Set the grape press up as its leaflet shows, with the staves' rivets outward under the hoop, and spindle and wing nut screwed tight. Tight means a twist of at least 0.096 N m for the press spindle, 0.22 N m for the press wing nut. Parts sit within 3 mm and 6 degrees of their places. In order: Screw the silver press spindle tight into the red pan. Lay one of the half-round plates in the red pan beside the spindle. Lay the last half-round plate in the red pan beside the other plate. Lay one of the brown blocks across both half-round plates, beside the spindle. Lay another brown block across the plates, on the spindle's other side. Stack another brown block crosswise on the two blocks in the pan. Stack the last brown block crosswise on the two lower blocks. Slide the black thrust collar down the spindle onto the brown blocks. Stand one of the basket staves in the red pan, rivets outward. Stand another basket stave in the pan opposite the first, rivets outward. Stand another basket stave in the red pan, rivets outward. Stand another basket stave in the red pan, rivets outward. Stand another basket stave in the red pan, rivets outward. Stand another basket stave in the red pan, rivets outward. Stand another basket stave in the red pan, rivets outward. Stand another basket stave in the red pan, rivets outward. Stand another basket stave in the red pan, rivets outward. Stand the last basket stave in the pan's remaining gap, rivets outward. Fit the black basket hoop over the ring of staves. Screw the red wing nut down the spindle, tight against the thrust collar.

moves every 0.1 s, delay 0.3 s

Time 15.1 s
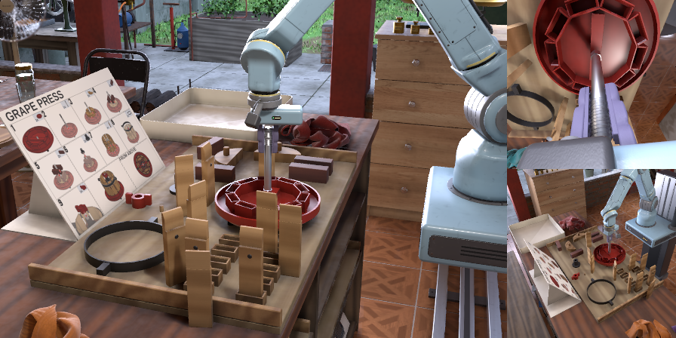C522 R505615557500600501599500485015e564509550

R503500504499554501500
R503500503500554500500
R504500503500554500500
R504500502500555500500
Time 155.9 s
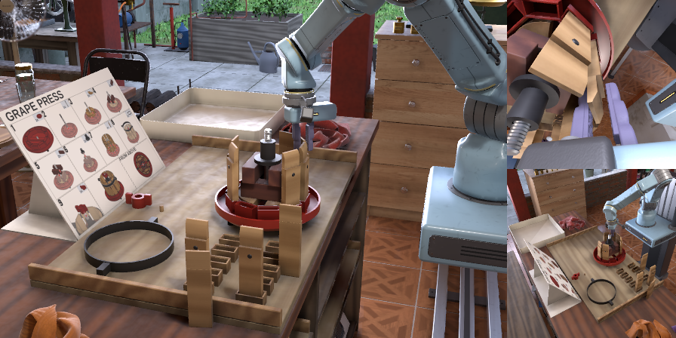C522 R524617562503599490595501531016e562521512

R499492499
R500490499
R500486500
R500482499500499500507e510493499
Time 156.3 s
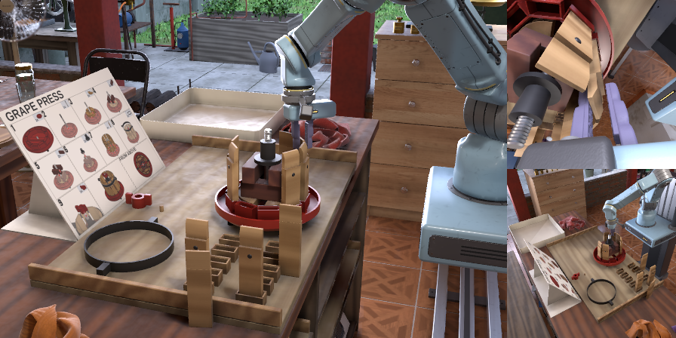C522 R524616562503599490595501531016e563520512

R499477491500496500500
R499476481500492499500
R498485469500488499500
R497496459500484500500
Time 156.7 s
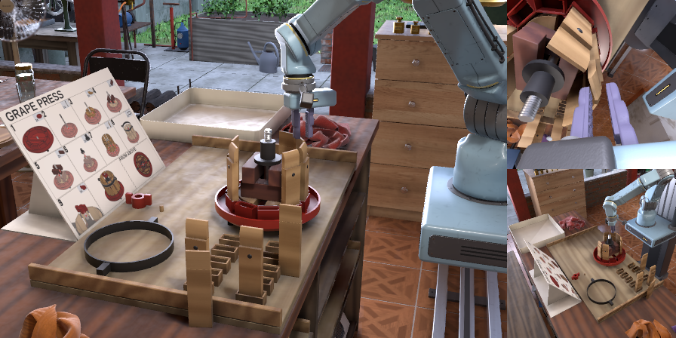C522 R524609562503599490595501532017e567517512

R497504454499482500500e515500483
R497507453499482500500e512504482
R496509454500482500500e511505482
R497509454500481500500e510505483
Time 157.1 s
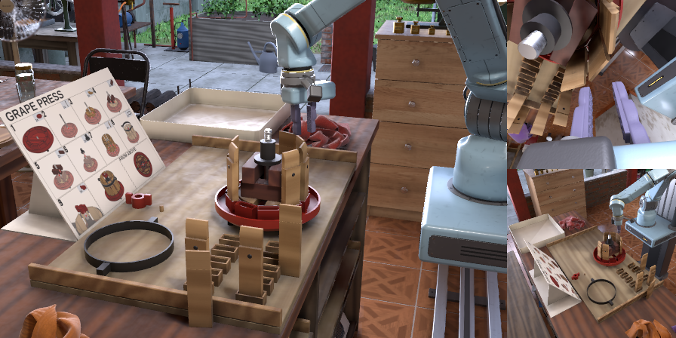C522 R523603546505599491586500551023e576513508

R497509454500481500500
R496510453500482500500
R497509454500482500500
R497509454499482500500
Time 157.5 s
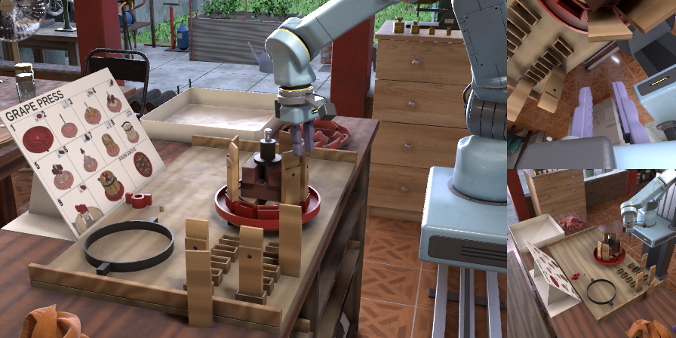C522 R522606528508599492571500571023e581515500

R497509455499482500500e504510484
R497509458500483500500e504512483
R498507467500487501500
R498506478499492500500
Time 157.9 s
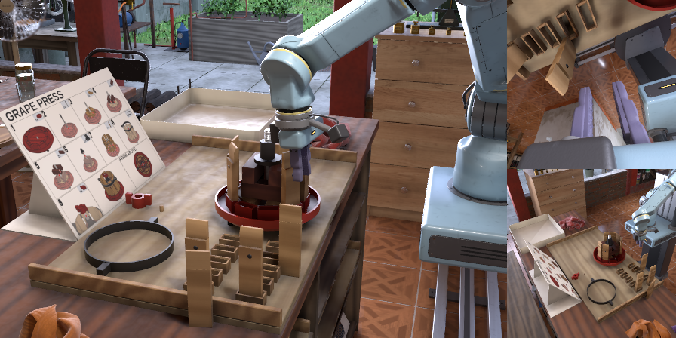C522 R520611505510599495545500589023e583518494

R499503489499496500500
hold
hold
hold
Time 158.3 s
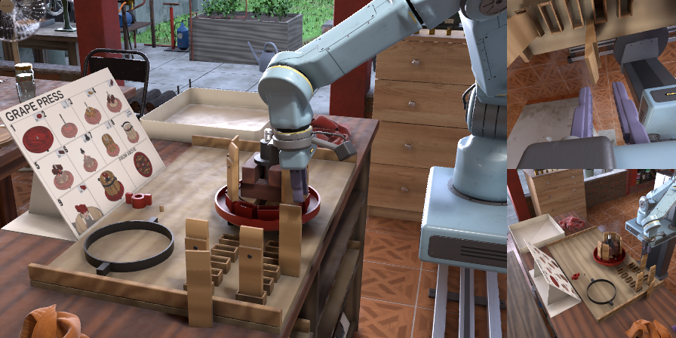C522 R519614493511599496529500596023e584522488

R495505502
R491511504
R491517504501501500500
R494520502
